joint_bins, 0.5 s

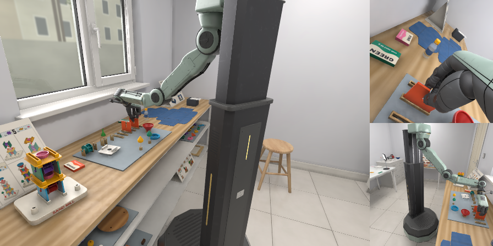R joints -22 40 49 -43 -82 83, 759 119 83, 6 -9 -99, 53 -84 11, 0, tips 19 47 148, 30 65 150, 8 65 150, -13 49 76. Torso joints 636. Base. Camera -619 632 595, 76 -55 -35, -57 -82 4

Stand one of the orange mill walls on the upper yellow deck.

124 121 170 130 102 104 0 128 128 128 129 127 127 128 127 128 128 129 125 128 128 128 128
